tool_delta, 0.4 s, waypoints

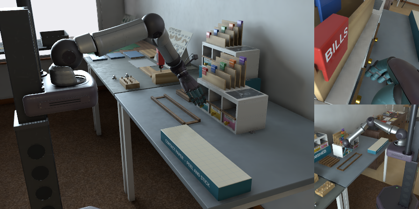R 196 559 1503, 39 91 15, 31 3 -95, 74, tips 15 4 125, 21 92 126, 4 93 125, -12 95 121, -28 96 107. Base. Camera 630, -1 36 93, 100 3 0

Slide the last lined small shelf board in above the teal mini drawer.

R505499502500500500504t500497500i500501500m500500500r500501500l500500500 B500500500
